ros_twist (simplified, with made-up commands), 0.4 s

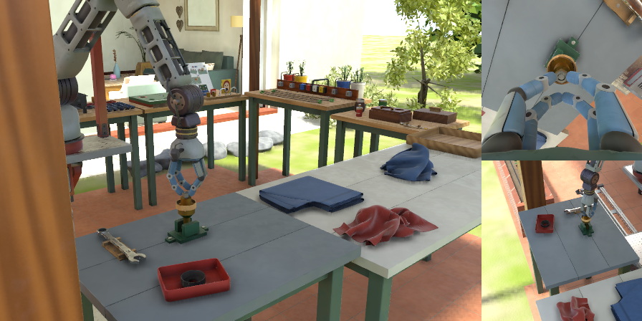R 660 192 137, 0 0 -100, -82 -57 0, 14, tips 18 -15 146, 18 15 146, -18 6 143, -18 -6 143. Camera 1692 -491 590, -73 62 -29, 65 76 0

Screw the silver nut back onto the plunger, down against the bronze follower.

twist: {linear: {x: -0.015, y: -0.019, z: -0.002}, angular: {x: 0.00, y: 0.00, z: 1.33}}
gripper: {position: 0.017}
thumb: {thumb_x: 0.000, thumb_y: -0.022, thumb_z: 0.008}
index: {index_x: 0.000, index_y: 0.029, index_z: 0.009}
middle: {middle_x: 0.000, middle_y: 0.016, middle_z: 0.006}
ring: {ring_x: 0.000, ring_y: -0.016, ring_z: 0.006}
